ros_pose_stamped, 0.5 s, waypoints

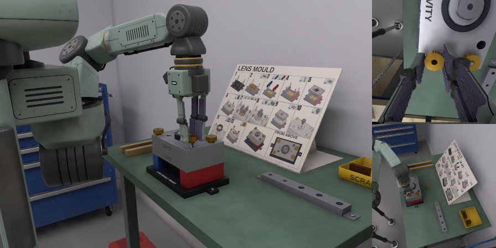R 481 -45 992, 0 0 -100, 100 7 0, 26. Base. Camera 76 -605 1188, 56 79 -24, 81 -58 -4
pose: {position: {x: 0.4811, y: -0.0453, z: 0.9923}, orientation: {x: -0.682, y: -0.731, z: 0.002, w: 0.001}}
gripper: {position: 0.0258}
base: {forward: 0.0000, left: 0.0000, turn_left: 0.000}

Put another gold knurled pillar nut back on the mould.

pose: {position: {x: 0.4810, y: -0.0453, z: 0.9871}, orientation: {x: -0.683, y: -0.731, z: 0.001, w: 0.000}}
gripper: {position: 0.0174}
base: {forward: 0.0000, left: 0.0002, turn_left: 0.000}
